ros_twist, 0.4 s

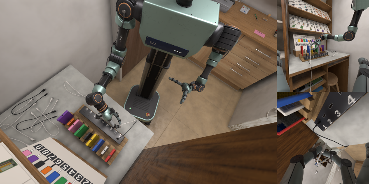R 525 -110 1003, 25 69 -68, -80 -25 -54, 47, tips 0 -10 145, 12 103 128, -12 6 143. L 164 170 1045, 56 -80 20, -81 -58 -5, 126, tips 0 96 132, 12 -103 128, -12 -103 128. Base. Camera 673 -34 1848, -44 -3 -90, -32 94 12

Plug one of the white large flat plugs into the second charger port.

right_twist: {linear: {x: 0.116, y: -0.050, z: -0.133}, angular: {x: -0.06, y: 0.23, z: -0.24}}
right_gripper: {position: 0.032}
right_thumb: {thumb_x: 0.000, thumb_y: 0.000, thumb_z: 0.000}
right_index: {index_x: 0.000, index_y: 0.000, index_z: 0.000}
right_middle: {middle_x: 0.000, middle_y: 0.000, middle_z: 0.000}
left_twist: {linear: {x: 0.003, y: -0.001, z: 0.000}, angular: {x: 0.00, y: 0.00, z: 0.00}}
left_gripper: {position: 0.126}
left_thumb: {thumb_x: 0.000, thumb_y: 0.000, thumb_z: 0.000}
left_index: {index_x: 0.000, index_y: 0.000, index_z: 0.000}
left_middle: {middle_x: 0.000, middle_y: 0.000, middle_z: 0.000}
cmd_vel: {linear: {x: 0.000, y: 0.000}, angular: {z: 0.000}}
